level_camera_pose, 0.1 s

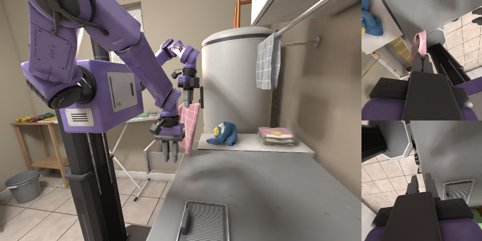R -52 269 527, -4 100 0, 97 3 -23, 20. L 26 118 755, -9 99 -9, -74 -13 -66, 7. Base. Camera 1222, -2 25 97, 100 6 0
R487567382496600500597503477020 L507529439491599491426487434007 B500500500

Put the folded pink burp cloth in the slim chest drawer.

L506529441489599492423486438005
